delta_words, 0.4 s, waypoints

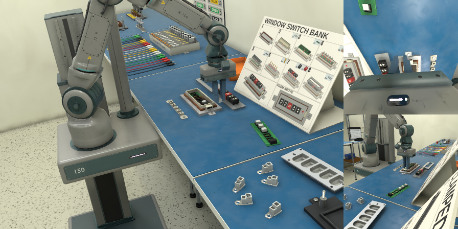R 100 536 1161, 0 100 1, -96 0 -28, 13. Base. Camera 601, -5 45 89, 99 12 0

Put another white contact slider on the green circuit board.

R right 85 down 3 near 128 cw 5 close 6 B500500500
